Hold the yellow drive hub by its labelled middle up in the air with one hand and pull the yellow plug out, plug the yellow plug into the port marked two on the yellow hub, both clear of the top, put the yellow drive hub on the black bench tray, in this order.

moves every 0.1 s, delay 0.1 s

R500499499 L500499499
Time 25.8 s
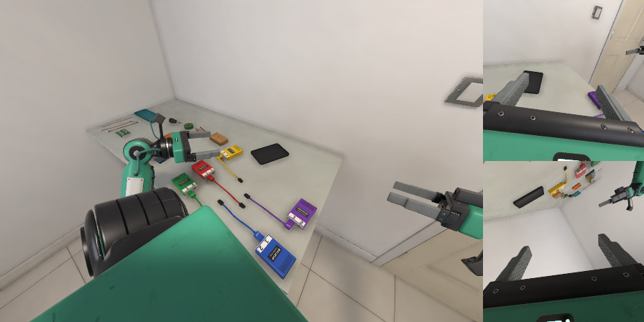C541 R593578314433522571427465442110e608632214 L478577363592512537537500407110e412644289

L500502504499499502500
L500508512497498505500
L500515522495498509500
L500520531493497513500
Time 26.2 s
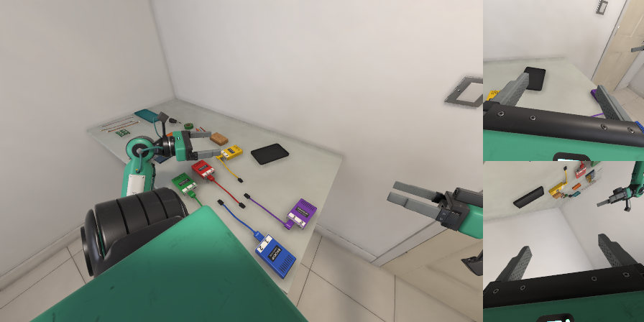C541 R593578314433522571427465442110e608632214 L478580368590521538539499408110e408642293

L500522535492496515500
L500523535492495515500
L500523535493495515500
L500524535493495515488
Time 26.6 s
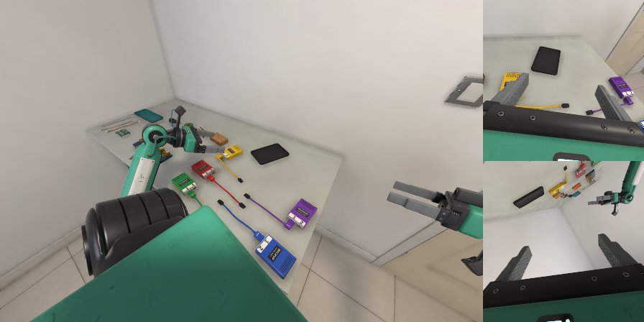C541 R593578314433522571427465442110e608632214 L479591384581544539545497411110e399631306

L500525535492495515500
L500525535492495516500
L500526536492495516500
L501528536492495515500
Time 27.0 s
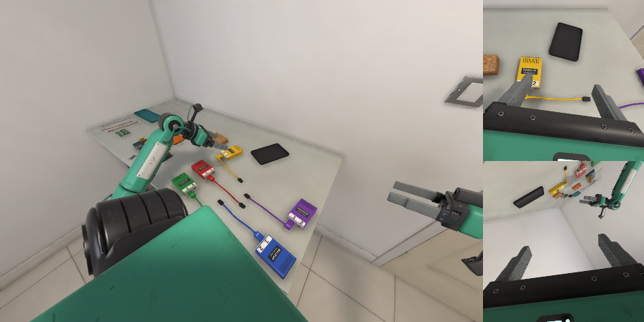C541 R593578314433522571427465442110e608632213 L479602400566565538551497414098e394619320

L502530536492495514500
L503531535493496514500
L503530531494496512500
L504527524496497509500
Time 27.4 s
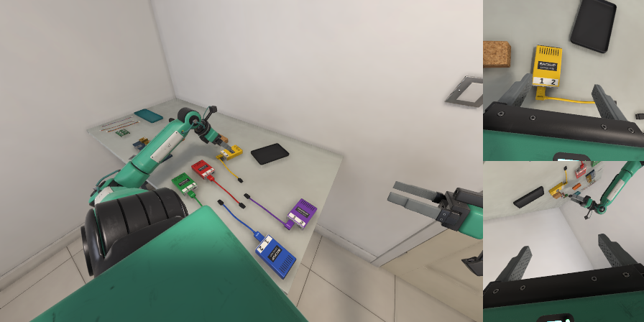C541 R593578314433522571427465442110e608632213 L480618416548582532557499418098e394606334

L504521516497498506500
L504515510498499504500
L503508505
L501502501
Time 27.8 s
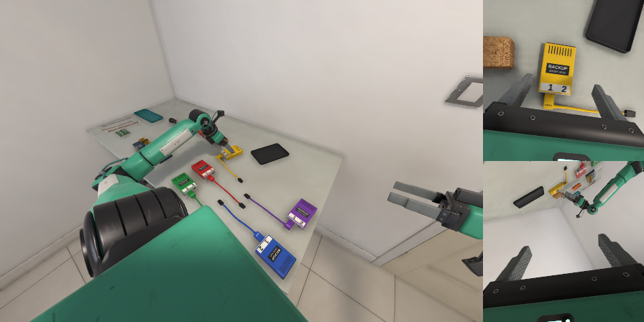C541 R593578314433522571427465442110e608632213 L482624420543585531558500419098e395601339

hold
hold
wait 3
L500497497
hold
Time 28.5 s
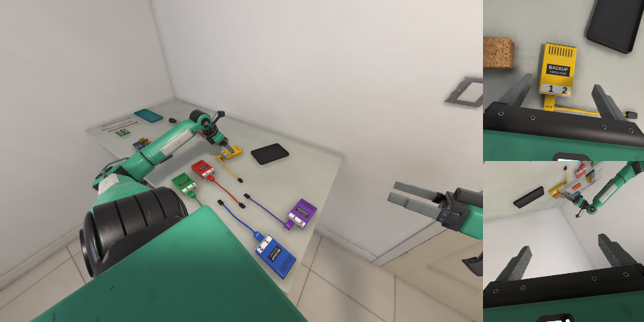C541 R593578314433522571427465442110e608632213 L482624420543585531558500419098e395602339

hold
hold
L502506503500499500500
L505514509500498501500
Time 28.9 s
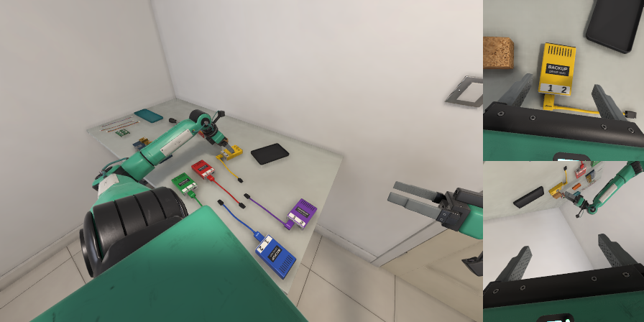C541 R593578314433522571427465442110e608632213 L482624420543585531559500419098e395602339

L508522513501498501500
L510526515501498500500
L510525512
L509521509
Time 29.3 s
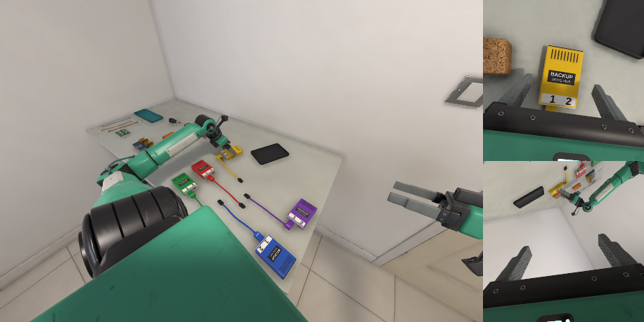C541 R593578314433522571427465442110e608632213 L486635427542585532561500421098e399602343

L508515505
L506510503
hold
L500500499
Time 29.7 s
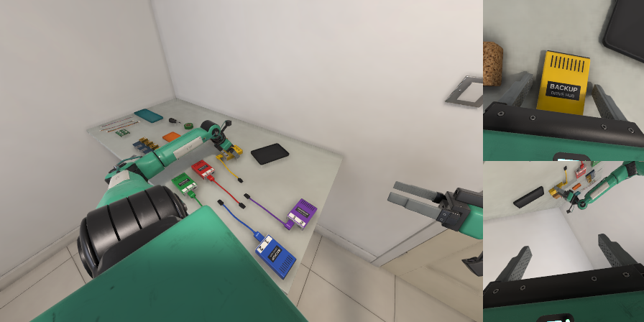C541 R593578314433522571427465442110e608632213 L489640429542585532561500421098e401603344

hold
L500499498500500500460
L500498499500500500460
L500498499500500500460
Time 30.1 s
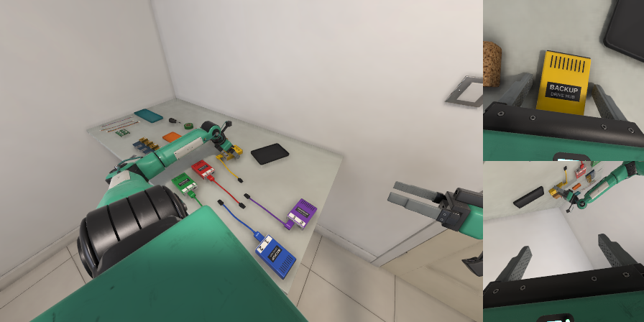C541 R593578314433522571427465442110e608632213 L489641429542585532561500421083e401603344

L500498499500500500460
L500498498500500500490
L500498499500500500490
L500498499500500500490
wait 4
R497499498501498496500 L502487496
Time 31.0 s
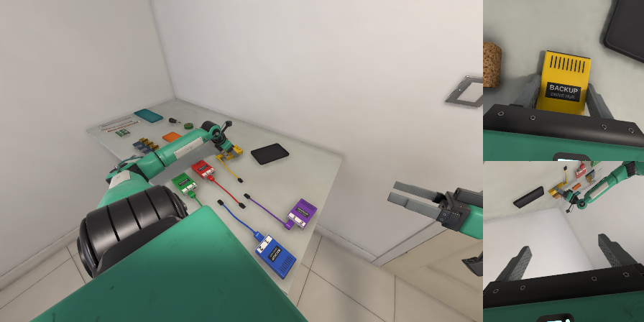C541 R593578314433522571427465442110e608632213 L489640429542585532561500421070e401603344

R495499498501497492500 L505474493e501494505
R493498499502495487500 L510461488499498500500
R491498499502494484460 L515455483497496500500
R491497499503493483460 L521457477493493501500
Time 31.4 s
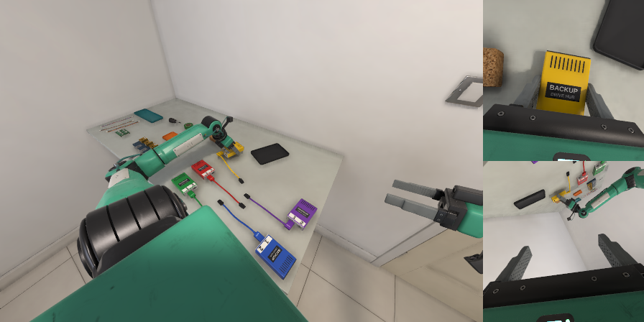C541 R590577314433532567426479436104e612627215 L493627425541586532563499423070e401598347

R491498499503493482460 L525464472490490501500
R491498500502493482460 L527472469489488501500e517489519
R490498499502493483460 L527480468488487501500e522498517
R491497499503494483460 L527487469488487500500
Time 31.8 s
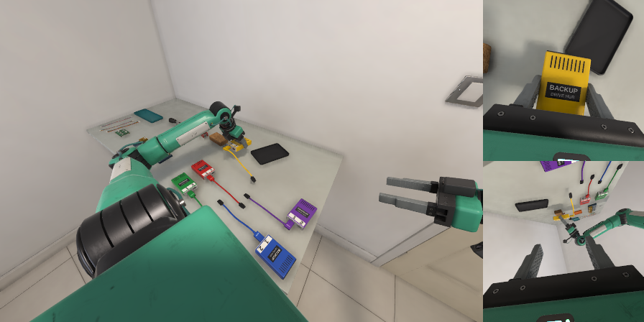C541 R586577315437547562430501428070e617620218 L504615412534591524576489436070e408593355

R491497499503494483460 L527491469487487500500
R491497500502493483473 L526493469487487501500
R492497500502493482500 L526494470488487501500
R492497500503493482500e506484512 L526494470488487501500
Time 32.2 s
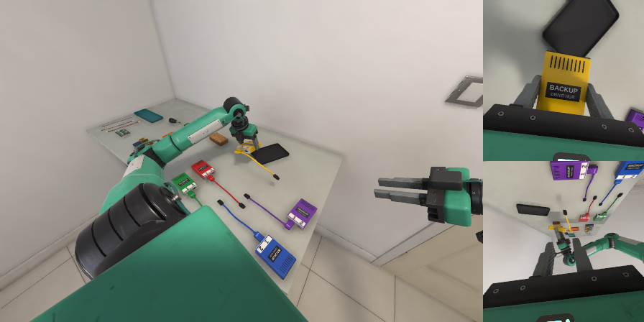C541 R582576315445560558441521422029e621613222 L515613400529595514587480455070e419597360

R492497499503493483500 L526494470487487501500e528504511
R492497500502493483500 L526494470487487500500e523492513
R492497500502494483500 L525494471488487500500e519489512
R492497500503494483500 L525495470488487501500e522494511
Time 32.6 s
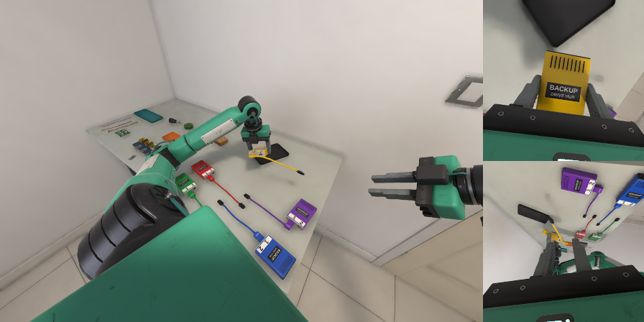C541 R579576316455570556454535418029e623606227 L525611389527596503593475474070e429596365

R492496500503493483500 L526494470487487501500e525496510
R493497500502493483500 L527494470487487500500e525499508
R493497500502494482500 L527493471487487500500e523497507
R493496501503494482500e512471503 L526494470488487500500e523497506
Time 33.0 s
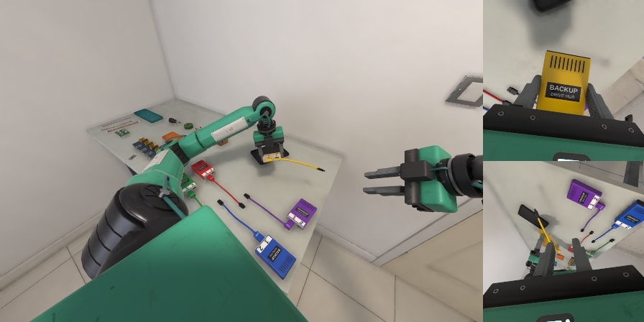C541 R576575316468578555473548416029e625598231 L536609377526596490596474498070e439594369

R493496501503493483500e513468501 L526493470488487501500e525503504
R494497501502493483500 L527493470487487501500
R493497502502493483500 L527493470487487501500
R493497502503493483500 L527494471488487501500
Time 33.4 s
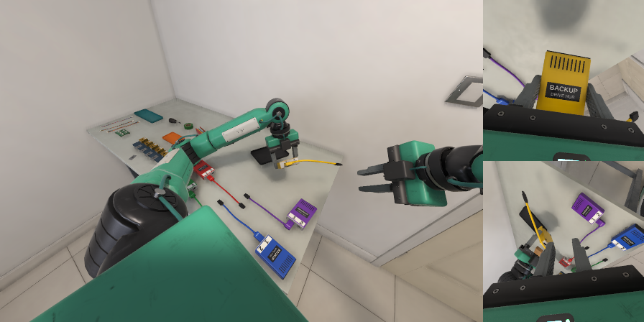C541 R573574318484582555495555417029e628586233 L547607365528593477595477522070e450597370

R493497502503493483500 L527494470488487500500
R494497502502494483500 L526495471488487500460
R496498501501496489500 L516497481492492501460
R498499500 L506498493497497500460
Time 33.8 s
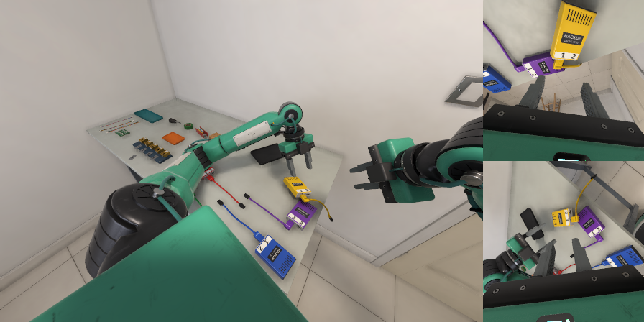C541 R570573319499582557517556419029e628579237 L558605353532589467589484542049e459601369

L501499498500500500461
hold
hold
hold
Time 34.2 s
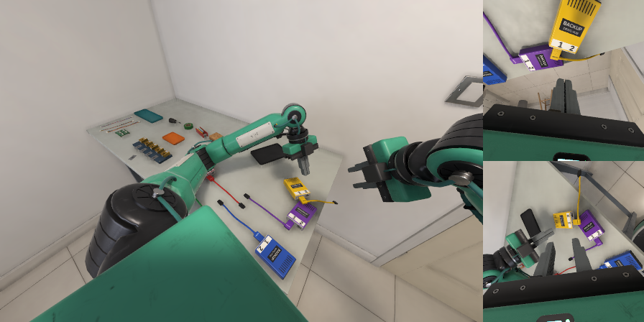C541 R570573319499582557518556419029e628579237 L559605352532589466589484543000e460601369

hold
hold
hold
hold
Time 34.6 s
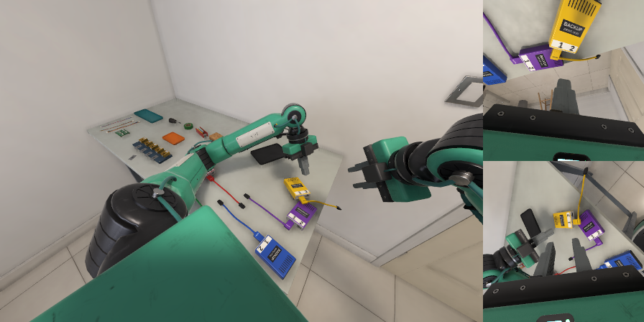C541 R570573319499582557518556419029e628579237 L559605353532589466589484543000e460601369

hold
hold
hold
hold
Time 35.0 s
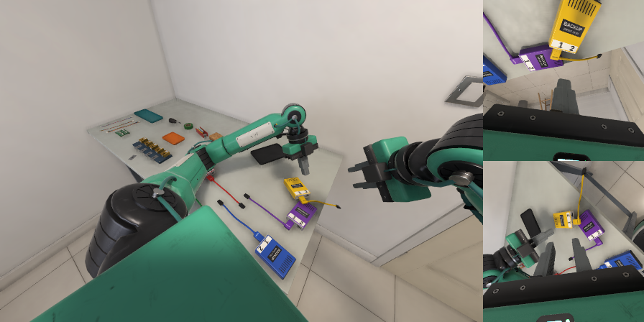C541 R570573319499582557518556419029e628579237 L559605353532589466589484543000e460601369

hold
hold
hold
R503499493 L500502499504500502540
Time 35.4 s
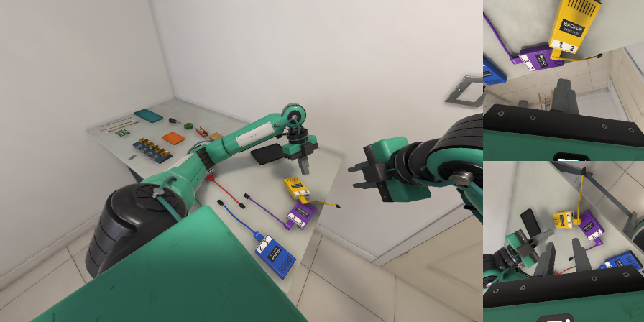C541 R570573319499582557518556419029e628579237 L559605353532589466589484543000e460601369

R507499487e510494485 L501505499508501504540
R511499480e516488476 L502507500511503507540e511489505
R514499476e516492473 L502509501514503509540e513480508
R514499475 L502510501516503509540e512477509
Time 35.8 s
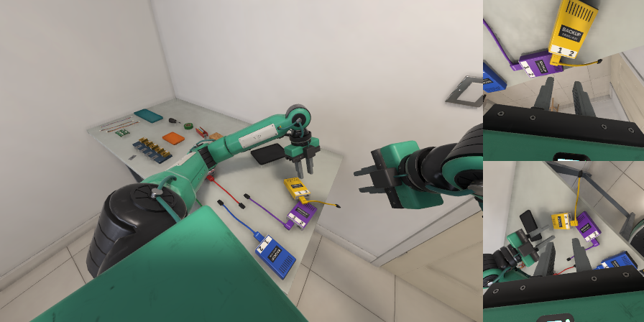C541 R573573314500582557518556419029e634576228 L559608353524594477591486539051e463596371

R513499475 L502510501516503509537e513477508
R513500475 L501510502515503509500e514477507
R514499476 L501509502515503509500e516478506
R512499478 L502509502516504509500e518480505
